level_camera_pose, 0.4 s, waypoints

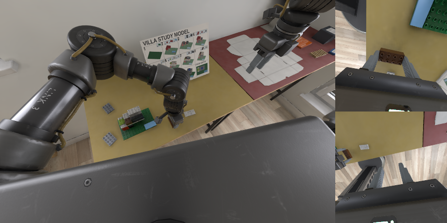R 328 308 346, -1 100 -1, 90 1 44, 42. L 27 572 241, 0 100 1, -42 -1 91, 63. Camera 622, 0 89 46, 100 0 0
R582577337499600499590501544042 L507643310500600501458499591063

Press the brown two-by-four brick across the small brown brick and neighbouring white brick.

R582577337499600500590501544042 L472621309500600500457500590048
